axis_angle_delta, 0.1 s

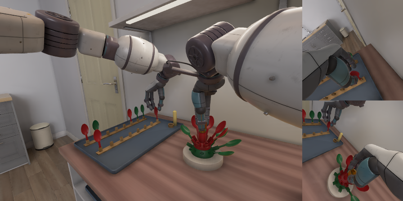R 784 52 133, 0 0 -100, 93 38 1, 17, tips 22 39 153, 34 75 155, 9 78 154. L 936 392 100, 0 1 -100, 5 -100 -1, 26, tips 21 -34 153, 34 -81 155, 9 -81 155. Base. Camera 348 -147 323, 70 68 -23, 68 -73 -7

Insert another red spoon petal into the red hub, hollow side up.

right position: 0.0 -0.1 -0.4; rotation: -0.40 0.92 0.01 0.3; gripper: 0.2; thumb: 0.1 1.4 -0.4; index: -0.1 -0.6 -0.2; middle: 0.0 -0.7 -0.2
left position: 0.1 -0.1 -1.5; rotation: -0.55 0.23 -0.80 0.6; gripper: 1.9; thumb: 0.0 -0.3 0.0; index: 0.0 0.5 0.0; middle: 0.0 0.5 0.0
